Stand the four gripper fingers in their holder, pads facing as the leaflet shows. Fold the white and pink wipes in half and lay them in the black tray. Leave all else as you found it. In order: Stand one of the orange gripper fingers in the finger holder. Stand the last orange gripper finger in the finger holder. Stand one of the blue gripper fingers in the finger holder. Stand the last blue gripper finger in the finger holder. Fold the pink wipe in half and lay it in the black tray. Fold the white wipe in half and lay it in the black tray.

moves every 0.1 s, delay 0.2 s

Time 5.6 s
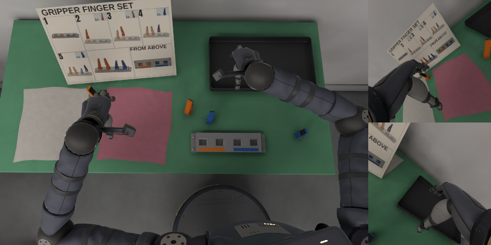C576 R542719351500600500494500600096t515488623i521606624m504606625r487607622l472604602e618693301 L444707308500600500506500400096t515512623i521394624m504394625r487393622l472396602e414704225

hold
Lm500502500
Li498500500m500519499r500511501l500502501
Li496500500m500544485r500542494l502524507
Li495500500m501554462r502563467l506554496
Lm502539457r503549448l507560467
Li498500500m501516471l504536455
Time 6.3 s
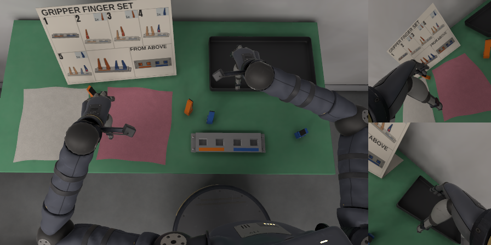C576 R542719351500600500494500600096t515488623i521606624m504606625r487607622l472604602e618693301 L444707308500600500506500400085t515512623i518395624m504430616r487426619l473413608e414704225

Lm501503489l501509467
Lm501501494l500499488
Lt500499500i500501500m500500495r500499495l501499494
R512499494 L508502503500503500500t500491501i500509501
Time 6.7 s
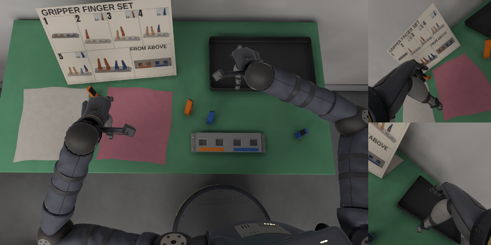C576 R542719351500600500494500600096t515488623i521606624m504606625r487607622l472604602e618693301 L444707308500600500506500400072t515512623i515395624m506456579r490461571l478462564e414704225

R529497486 L520506507500507500500t500486501i500512501
R549494478 L536510512500512500500t500485501i500515501
R563493472 L548513516500516500500t500487500i500514500
R573492467e568502471 L554515518500519500500t500497500i500503500
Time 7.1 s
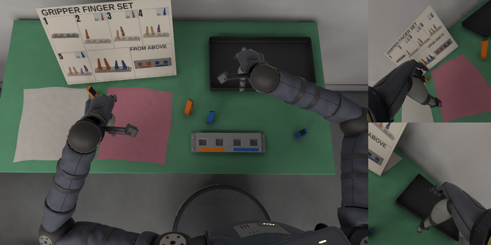C576 R550718347500600500494500600096t515488623i521606624m504606625r487607622l472604602e630694298 L450708310500600500499500400055t515501624i515406625m506456574r490460566l479461560e416707231

R579491463e573498460 L554515518500519500500t500485499i500514499m500500499r500499498l500500499
R582491460e575496447 L554515518500519500500t500495500i500504500m501500500r500499500l500499500
R583491460e572495435 L554515518501519500500t501487499i501513499m500500499r500500499l500500499
R580491462e565490425 L555516518501519499500t500502500i500497500m500500501r500500501l500500501
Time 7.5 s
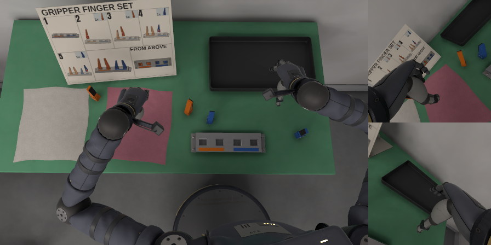C576 R582714332500600501494499600096t515488623i521606624m504606625r487607622l472604602e661694281 L473715318500600499471499404033t515487624i515421625m506456574r490460565l479461559e426715248

R574491464 L554516518500519499500
R563492469 L547513516500516500500
R552494475 L536511513501513500500
R534496484 L522507508501508500500
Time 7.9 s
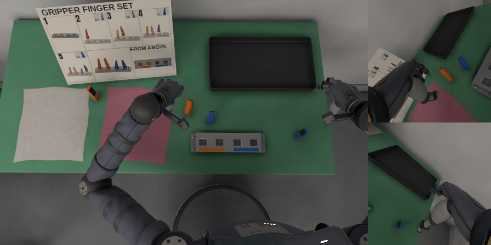C576 R616711316500600501494499600096t515488623i521606624m504606625r487607622l472604602e684689248 L497722326500600499445499416033t515486624i515420625m506457574r490460566l479461560e438721263

R513497494 L508503503
hold
R499500501 L499501500500500499500
L500500500t500499500i500501500
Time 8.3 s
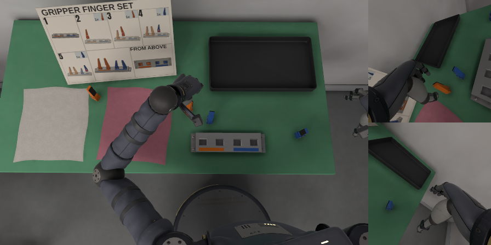C576 R628709311500600500494500600096t515488623i521606624m504606625r487607622l472604602e687686236 L505724329499600500437500422035t515487624i515419625m506456574r490459566l479461560e442722266

L500502500t500494500i500505500
L499508500500499500500
L499515501500498500500i500505500
L499518502500498499500t500497500i500504500
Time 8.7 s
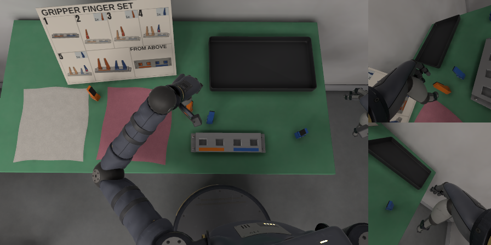C576 R628709311500600500494500600096t515488623i521606624m504606625r487607622l472604602e687686236 L505725329500600500437500422030t515484624i515422625m506456574r490459566l479461560e442723265

L499517501500498499500t500497500i500504500
L500516500500499500500t500497500i500504500
L500513500t500496500i500504500
L500511500t500496500
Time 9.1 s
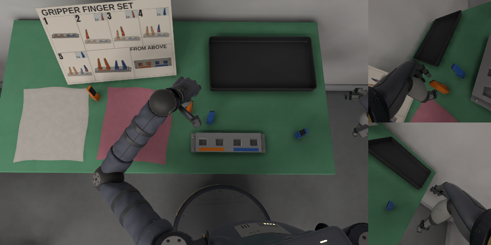C576 R627709311500600500494500600096t515488623i521606624m504606625r487607622l472604602e687686236 L504732329501600500440501420023t515480624i515427625m506456574r490459566l479461560e441726262

L500507500t500496500i500504500
Lt499496500
Lt499496500i499504500
Lt500496500i500504500
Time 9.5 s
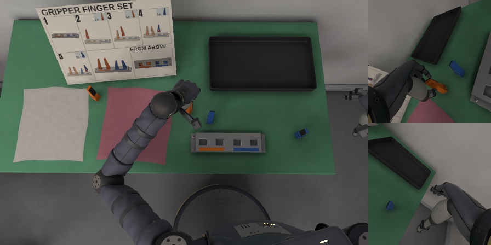C576 R627709311500600500494500600096t515488623i521606624m504606625r487607622l472604602e687686236 L504737329501600500439500420016t515475624i516432625m506457574r490459566l479461560e441728261

Lt500496500i500504500
Lt500496500i500504500
Lt500496500i500504500
Lt500496500i500504500
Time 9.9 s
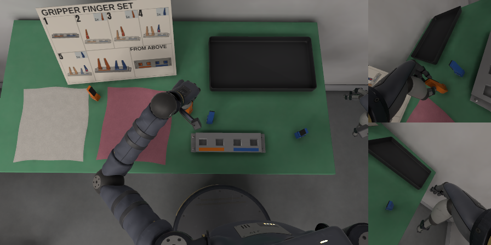C576 R627709311500600500494500600096t515488623i521606624m504606625r487607622l472604602e687686236 L504737329501600500439500420009t515470624i516436625m506457574r490459566l479461560e441728261

Lt500496500i500504500
Lt500501500i500501500
L500496500t501496499i501504499m500500499r500500499l500500499
L500491500t501491497i501508497m500500497r500500497l500500497
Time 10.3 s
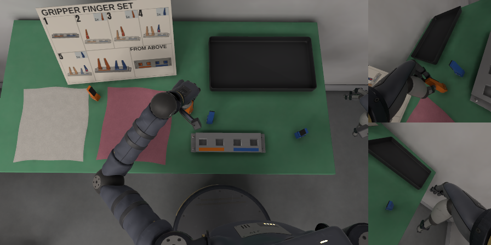C576 R627709311500600500494500600096t515488623i521606624m504606625r487607622l472604602e687686236 L504736329501600500439500420005t515467625i515439626m506457574r490459566l479461560e441728261

L500482500t501488496i502510496l501500497
L500473500m500500497r500500497
L500477500i502510497m500500497r500500497l501499497
L500489500m500500497
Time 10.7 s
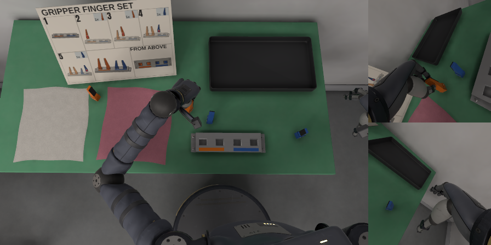C576 R627709311500600500494500600096t515488623i521606624m504606625r487607622l472604602e687686236 L504729329501600500439500420003t515466624i516440625m506456571r490460563l479461557e441724264

Lm500500497r500500497l500500498
Lm500500497r500500497l500500498
hold
L502498494500504500500t501490497m500500497r499499498l500499498
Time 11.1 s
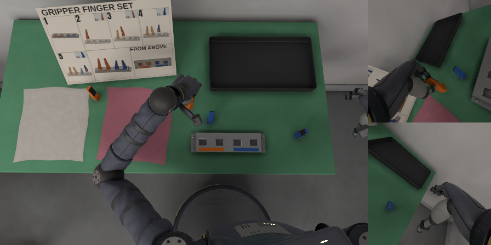C576 R627709311500600500494500600096t515488623i521606624m504606625r487607622l472604602e687686236 L504726329501600500439500420003t515466624i517440625m506456567r491460559l479460554e442723265

L505494486500511500500
L509492477500519500500m500500497r500499498
L513493469499525500500m500499498r500499499l500499499
L514495464499528500500
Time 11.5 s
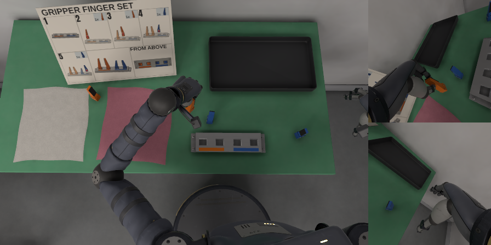C576 R627709311500600500494500600096t515488623i521606624m504606625r487607622l472604602e687686236 L506725325501600500431501428003t515466624i517440625m506456565r490459557l479459552e441723265

L515497463499529500500
L516500462498530500500r500499499
L516501462498530500500
L513507469499524500500
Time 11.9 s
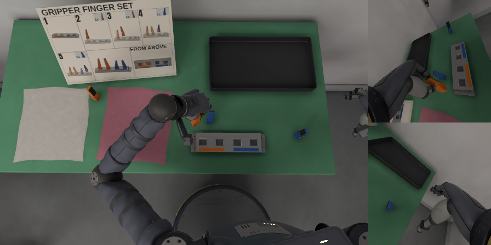C576 R627709311500600500494500600096t515488623i521606624m504606625r487607622l472604602e687686236 L513723308500600499405499468003t515466624i517440625m506455563r490458556l478458551e441723264

L508516480499516500500
L504517489499508500500
hold
hold
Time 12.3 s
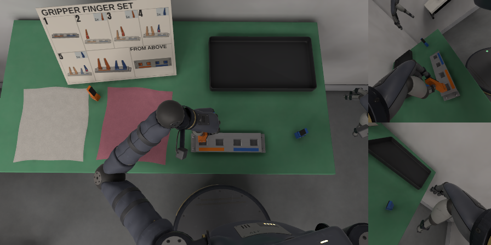C576 R628709311500600500494500600096t515488623i521606624m504606625r487607622l472604602e687686236 L517728298499600498400499493003t515466624i517440625m506455563r490457556l478458551e442726263

hold
L502501499500501499500
L503503499
L502505499
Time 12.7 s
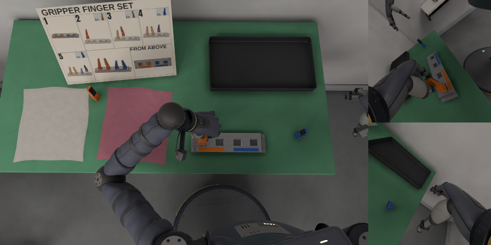C576 R628709311500600500494500600096t515488623i521606624m504606625r487607622l472604602e687686236 L517729298499600498400499493003t515466624i517440625m506455563r490457556l478458551e442727263

L500506500500500499500
L499506500
L500506500
L500507500
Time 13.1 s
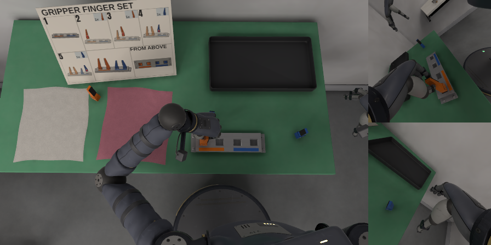C576 R628709311500600500494500600096t515488623i521606624m504606625r487607622l472604602e687686236 L518731298501600498400501494003t515466624i517440625m506455563r490457556l478458551e442728261

L500507500
L500507500
L500507500
hold
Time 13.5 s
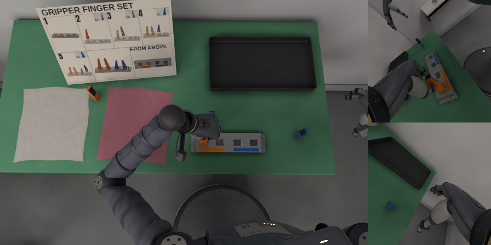C576 R627709311500600500494500600096t515488623i521606624m504606625r487607622l472604602e687686236 L518734298501600498400501494003t515466624i517440625m506455563r490457556l478458551e442730260

Lt503490497
hold
hold
Lt501495499i500505499
Lt499500500i500501500
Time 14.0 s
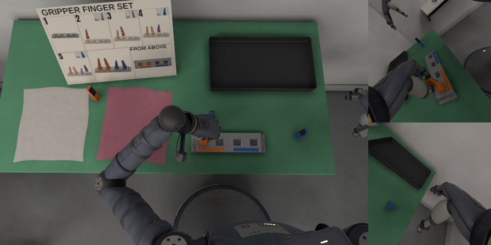C576 R627709311500600500494500600096t515488623i521606624m504606625r487607622l472604602e687686236 L518735298501600498400501494003t516466624i517440625m506455563r490457556l478458551e442730260

L499501499t500502500i500499500
L499498499t500503500i500497500
L500486500t500503500i500496500
L497473502500498500500t500507500i500492500m500500502r500501502l500501501
L482469508500493500500t500516500i499485500m500500504r500503503l500500503e495485506
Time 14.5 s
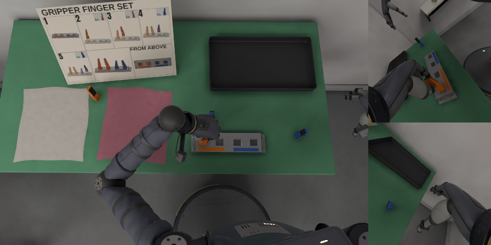C576 R627709311500600500494500600096t515488623i521606624m504606625r487607622l472604602e687686236 L518734297501600497400501494008t515469624i516437625m506455563r490457556l478458551e442729261

L464472515500489501500t500516500i499485500m500500506r500502506l500501503
L451484520500486500500m500500506r500501504l501502506
L446495522500485500500t500505500m500500505r500500503
L444500523500484500500m500501504r500500502l500500503
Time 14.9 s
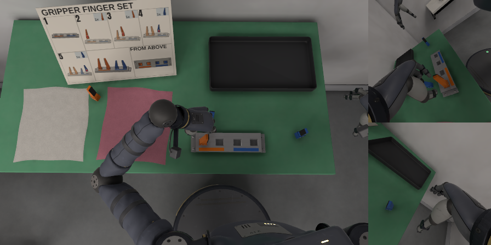C576 R628709311500600500494500600096t515488623i521606624m504606625r487607622l472604602e687686236 L507722302501600498402500482031t515484624i515421626m506455568r490460561l478459554e436722259

L444500524501484501500i500499500m500501503r500500502l500500502
L445500524501484501500r500500502
L445500524500485501500r500500502
L444500524500485501500r500500502
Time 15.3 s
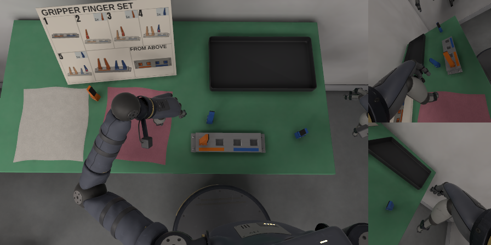C576 R627709311500600500494500600096t515488623i521606624m504606625r487607622l472604602e687686236 L483721312501600498409501459035t515487624i515419625m506456573r490460564l478461559e427718249

L444500524501484501500
L444501523501484501500
L445500523501485501500
L445501524500484501500
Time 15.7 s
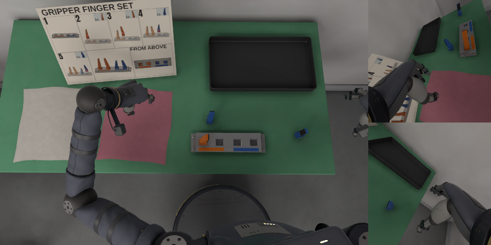C576 R627709311500600500494500600096t515488623i521606624m504606625r487607622l472604602e687686236 L459722323501600499421500439035t515487624i515419625m506456574r490460566l479461559e424714246

L445503524500484501500
L445504524500485501500
L447505524501485501500
L456505520501487502500
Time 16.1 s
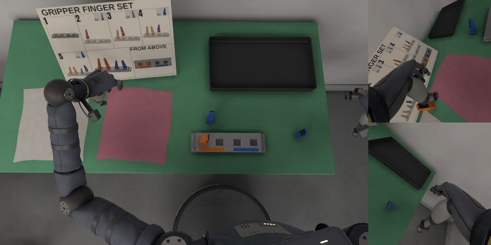C576 R627709311500600500494500600096t515488623i521606624m504606625r487607622l472604602e687686236 L434722333501600499437500422035t515487624i515419625m506456574r490460566l479461559e424710249

L468504514500491502500
L483501508500495501500
hold
L501500501
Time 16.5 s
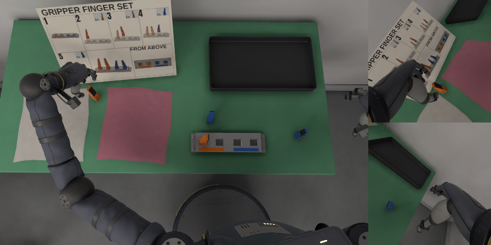C576 R627709311500600500494500600096t515488623i521606624m504606625r487607622l472604602e687686236 L417724340501600499451499413035t515487624i515419625m506456574r490460566l479461559e425707253

hold
hold
hold
L501505500t500495500i500505500
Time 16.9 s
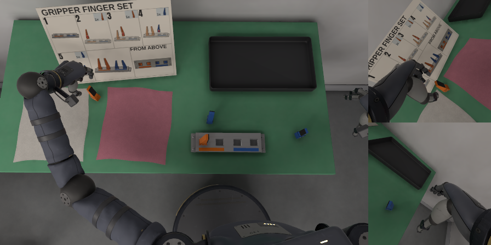C576 R627709311500600500494500600096t515488623i521606624m504606625r487607622l472604602e687686236 L416724341500600499452499412035t515487624i515419625m506456574r490460566l479461559e425707254

L502510501501501500500
L502515501t500495500i500505500
L502518501501501500500t500496500i500505500
L501517500t500497500i500505500
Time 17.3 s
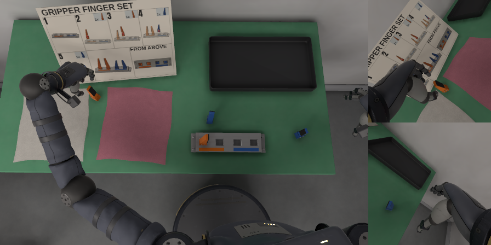C576 R627709311500600500494500600096t515488623i521606624m504606625r487607622l472604602e687686236 L417728341500600500451500413028t515483624i515424626m506456574r490460566l479461559e425709253

L500515500t500497500i500505500
L500512500t500497500i500505500
L500509500t500496500i500505500
Lt500496500i500506500
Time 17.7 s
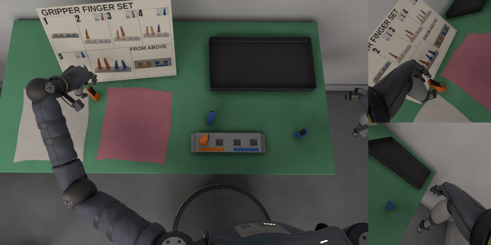C576 R627709311500600500494500600096t515488623i521606624m504606625r487607622l472604602e687686236 L417735341500600500451500413021t515479624i515430626m506456574r490460566l479461559e426712251

Lt500496500i500506500
L500500500t500496500i500506500
Lt499496500i500506500
Lt500496500i501506500
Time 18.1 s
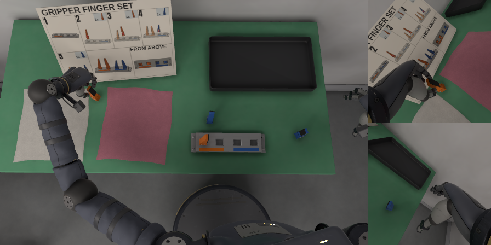C576 R627709311500600500494500600096t515488623i521606624m504606625r487607622l472604602e687686236 L417736341500600500451500413013t515474624i515437626m506456574r490460566l479461559e426712251

Lt500496500i501506500
Lt501500500i500504500
Lt500496499i500505498
Lt500491497i501509496m500500497r500500498l500500498
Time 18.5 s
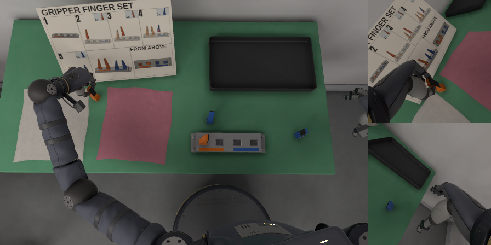C576 R627709311500600500494500600096t515488623i521606624m504606625r487607622l472604602e687686236 L417736341500600500451500413008t515472625i516442626m506456574r490460566l479461559e426712251

L500499500t501487497i502511496r500500497l501500497
L500494500i502510496m500500497r500500497
L500487499i502511496m500500497r500500497l501499497
L500478499m500500497r500500497
